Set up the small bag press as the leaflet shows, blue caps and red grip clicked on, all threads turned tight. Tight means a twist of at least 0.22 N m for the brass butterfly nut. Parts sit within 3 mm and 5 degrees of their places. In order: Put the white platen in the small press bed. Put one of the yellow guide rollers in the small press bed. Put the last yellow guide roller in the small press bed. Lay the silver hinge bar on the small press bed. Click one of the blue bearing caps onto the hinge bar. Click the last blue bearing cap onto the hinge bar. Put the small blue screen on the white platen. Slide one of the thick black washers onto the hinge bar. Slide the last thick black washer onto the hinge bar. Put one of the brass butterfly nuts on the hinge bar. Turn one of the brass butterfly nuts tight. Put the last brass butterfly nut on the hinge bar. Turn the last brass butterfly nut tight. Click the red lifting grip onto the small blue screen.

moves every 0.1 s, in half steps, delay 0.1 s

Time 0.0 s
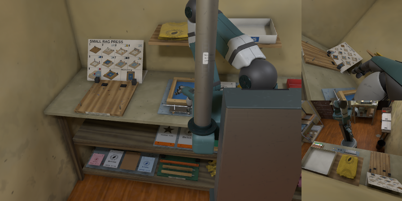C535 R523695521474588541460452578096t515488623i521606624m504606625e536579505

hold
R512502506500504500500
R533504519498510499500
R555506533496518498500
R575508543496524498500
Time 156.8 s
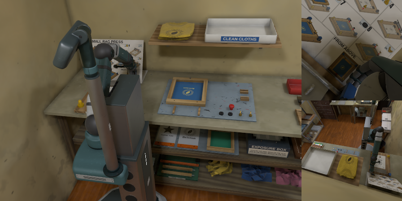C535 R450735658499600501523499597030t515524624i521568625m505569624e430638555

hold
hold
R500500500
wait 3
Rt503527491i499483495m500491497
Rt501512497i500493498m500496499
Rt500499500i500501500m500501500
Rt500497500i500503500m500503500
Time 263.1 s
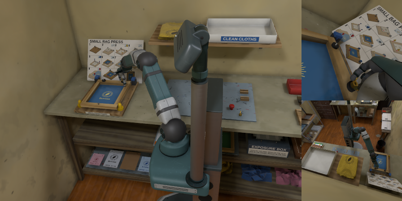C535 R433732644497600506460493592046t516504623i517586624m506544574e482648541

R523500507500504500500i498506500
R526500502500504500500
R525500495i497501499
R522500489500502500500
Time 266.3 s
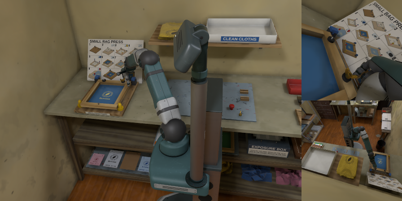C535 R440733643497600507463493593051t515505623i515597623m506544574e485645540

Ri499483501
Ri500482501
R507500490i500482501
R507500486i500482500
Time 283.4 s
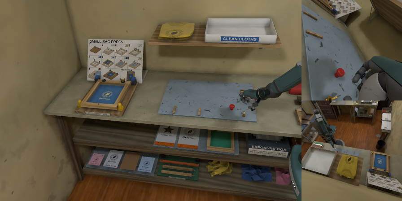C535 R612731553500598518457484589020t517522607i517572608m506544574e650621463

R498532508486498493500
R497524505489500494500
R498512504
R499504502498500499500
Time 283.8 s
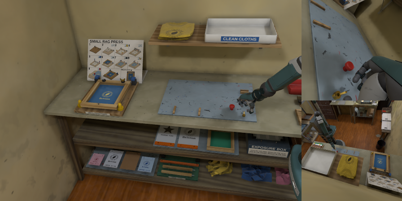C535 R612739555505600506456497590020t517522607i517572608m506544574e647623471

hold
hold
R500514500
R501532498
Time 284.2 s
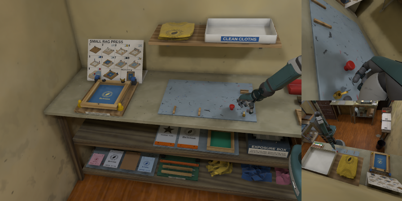C535 R612739555505600506456497590020t517522607i517572608m506544574e647623472

R501542498
R499540497
R499534497
R500524500
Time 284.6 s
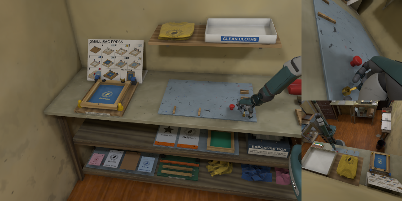C535 R612747555505600505456497590020t517522607i517572608m506544574e645625477

R500514500
hold
hold
hold
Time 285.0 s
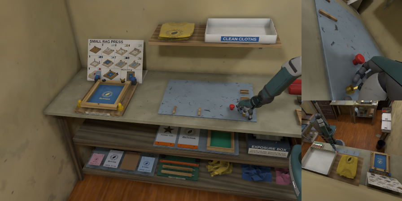C535 R612749555505600506456497590020t517522607i517572608m506544573e644626480

hold
Rm500499502
hold
hold
Rm499500502
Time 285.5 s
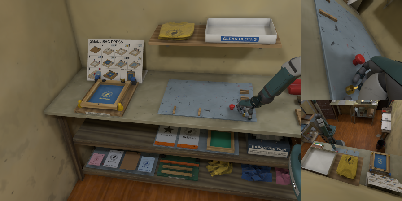C535 R612749555505600506456497590020t517523607i517572608m506543574e644626480

hold
hold
Rt500505500i500495500m500500501
hold
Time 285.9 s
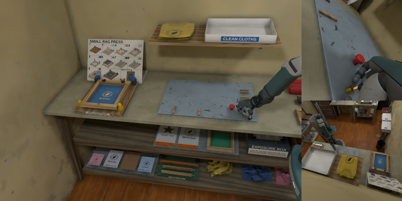C535 R612749555505600506456497590020t517523607i517572608m506543574e644626480

Ri500495500
Ri500495500
Ri500495500
Rt501501500i501495500
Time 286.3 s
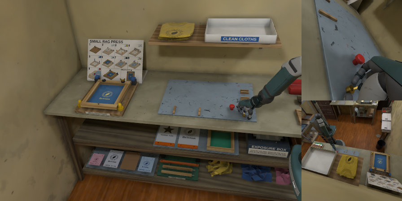C535 R612749555505600506456497590012t517528607i517566608m506543574e644626480

Rt501503500i501495500
Ri501495500
Rt500504500i500495500
Rt500504500i500495500
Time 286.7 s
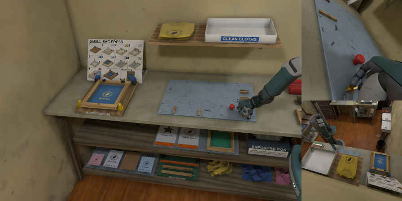C535 R612749555505600506456497590007t518530607i518561608m506543574e644626480

Rt500500499i500499499
Rt500501498i501497498m500500499
Rt500504497i501495497m500500497
Ri501495497
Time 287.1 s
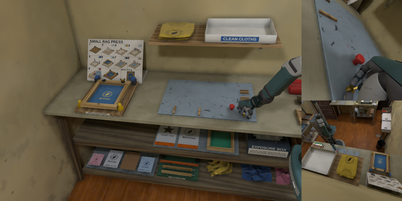C535 R612749555505600506456497590005t518531607i518559608m506543573e644626480

R501498498500500500500t501506498i501494497m500500497
R501480498504500502500t500505498m500500497
R500458500509500505500t500503498i501495498
R498434504519500507500t500501499i501496499m500500497
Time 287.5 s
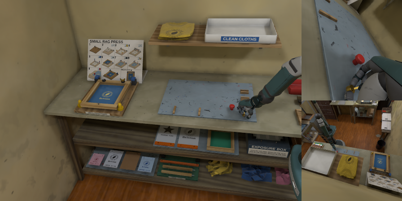C535 R612748555505600507456496590004t518532606i519559608m506543569e644625478

R494424517522500509500i500496499m500500497
R481432546520500508500m500501498
R466444575516500508500i500496498
R459456589512500506500m500500501
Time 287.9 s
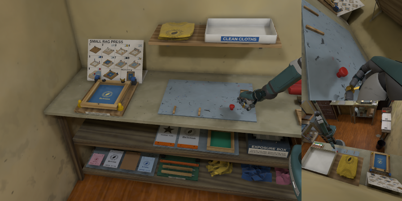C535 R610734559499598520456481588004t518532607i518559609m506544566e648622470

R458462593511500506500
R458466593511500506500t500502499i501495498
R457472597511500506500t500503498i501495497m500501499
R455482596511500506500i501494497m500501498
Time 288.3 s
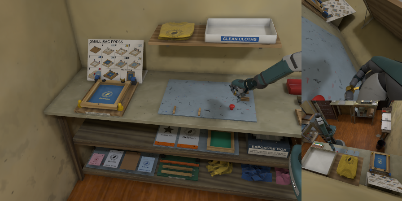C535 R601725579495596528457473586004t518532607i518559608m506544567e644625479

R456492594511500506500t499504498
R459498589512500504500i501493497m500501498
R462502582512500504500i501493496
R467502568509500505500t500504497m500500498
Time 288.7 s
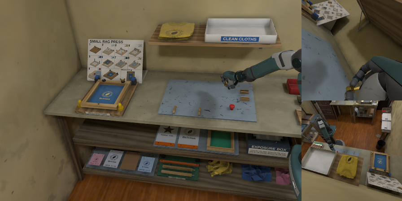C535 R592723599492594534458466584004t518532607i518558608m506545564e639633491

R473502556507500504500
R478500543507500504500
R484500530t500504498i501494497
R493500514t500502499i501495498
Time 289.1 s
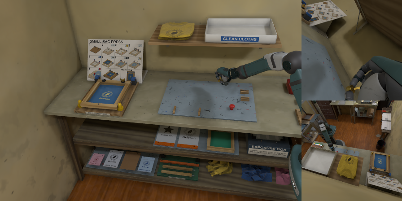C535 R586723612490592539459460582004t518533607i518558608m506545563e635639500

Rt500501499i501496498m500500502
Rm500500503
R500500500
Rm500499502
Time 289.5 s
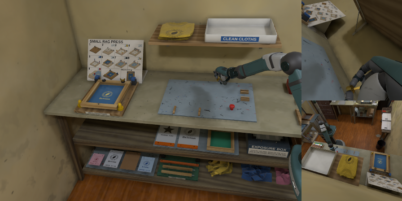C535 R585723613489591540459460582004t518532607i518558608m506545564e635640501

B504500500
B510500500
B517500500
B523500500
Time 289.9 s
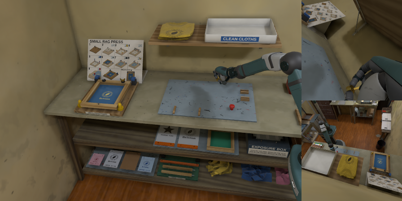C535 R584723614489591540460459582004t518532607i519558608m506544566e633640501

B529500500
B535500501
B541500501
B546500501
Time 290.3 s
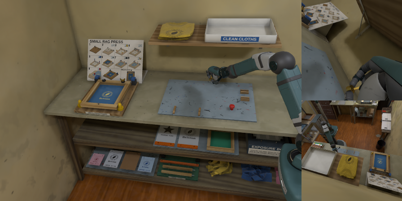C535 R572723617489591540459459582004t518532607i519558608m506544566e622640504

B552500501
B556500501
B561500501
B564500501
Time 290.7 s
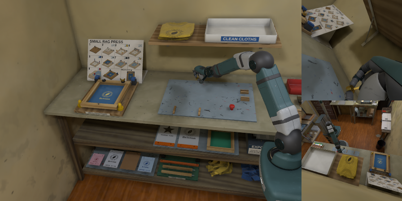C535 R551723621489591540459459582004t518532607i519558608m506544566e601640509

B567500501
B570500501
B572500501
B574500501
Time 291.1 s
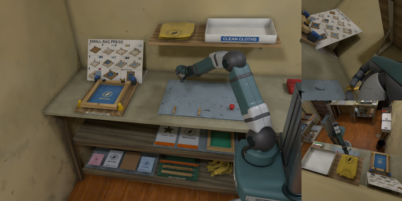C535 R524723628489591540459459582004t518532607i519558608m506544566e574640515

B575500501
B577500501
B576500501
B576500501
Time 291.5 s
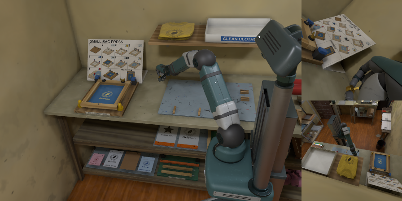C535 R493723635489591540459459582004t518532607i519558608m506544566e543640522

B574500501
B573500501
B571500502
B569500502
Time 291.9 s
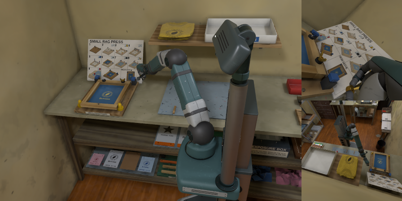C535 R462723642489591540459459582004t518532607i519558608m506544566e512640530

B566500501
B561500501
B557500501
B553500501
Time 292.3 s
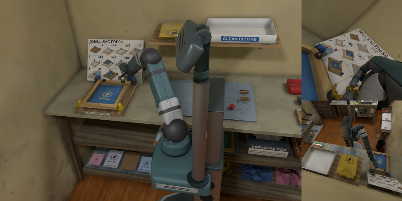C535 R434723648489591540458460581004t518532607i519558608m506544566e485640536

B548500500
B543500500
B537500501
B532500501
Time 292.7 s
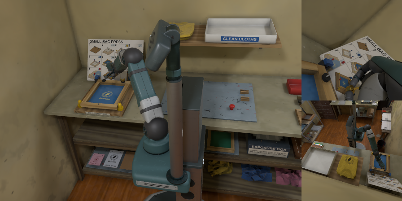C535 R413723652489591540458460581004t518532607i519558608m506544566e464640540

B525500501
B519500500
B513500500
hold
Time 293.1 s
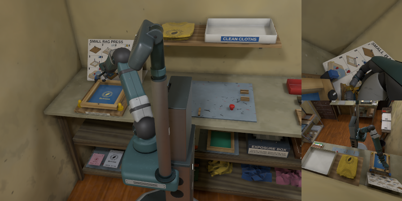C535 R402723654489591539458460581004t518532607i519558608m506544566e453640543

hold
hold
hold
hold
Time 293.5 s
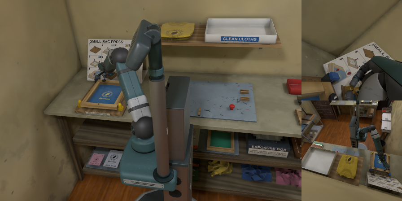C535 R401723655488591540458459581004t518532607i519558608m506544566e452640543

hold
R499502506493500496500
R496508512484500492500
R494512517477500488500
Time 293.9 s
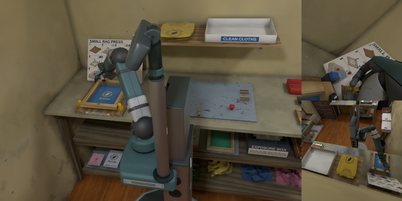C535 R401723655489592538458461582004t518532607i519558608m506544566e452641543

R493512521473500486500
R493514521473500486500
R495514518475500487500
R495520513479500489500
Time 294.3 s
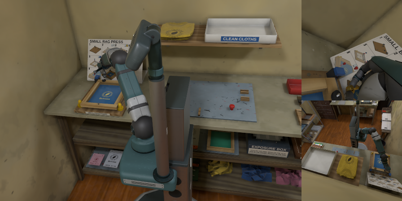C535 R400726658498598520455481587004t518532607i519558608m506544566e449647549

R496526512484500492500
R498530508489500494500
R498524504
R500514500
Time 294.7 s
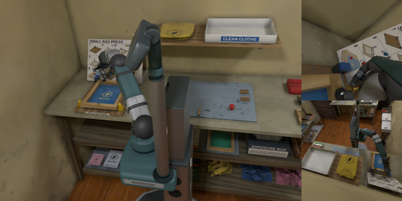C535 R399731660504600508453495588004t518532607i519558608m506544566e447654555

hold
hold
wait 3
R498498499
hold
